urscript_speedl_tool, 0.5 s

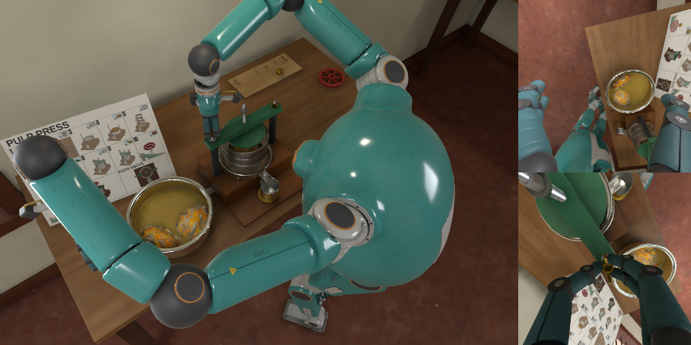R -115 813 693, 0 100 -1, 11 -1 -99, 7, tips 0 -10 145, 12 11 146, -12 16 146. L -325 712 345, 0 100 0, -38 0 92, 126, tips 0 88 137, 12 -87 139, -12 -87 139. Base. Camera 1104, 2 83 56, 100 -2 0

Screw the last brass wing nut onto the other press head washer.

speedl(in_tool([0.000, 0.000, 0.021, 0.00, 0.00, 0.00]), a=5) # right
rq_move(255) # right
set_thumb([0.000, 0.000, 0.000]) # right
set_index([0.000, 0.000, 0.000]) # right
set_middle([0.000, 0.000, 0.000]) # right
speedl(in_tool([0.000, 0.000, 0.000, 0.00, 0.00, 0.00]), a=5) # left
rq_move(0) # left
set_thumb([0.000, 0.000, 0.000]) # left
set_index([0.000, 0.000, 0.000]) # left
set_middle([0.000, 0.000, 0.000]) # left
set_base([0.000, 0.000, 0.000])
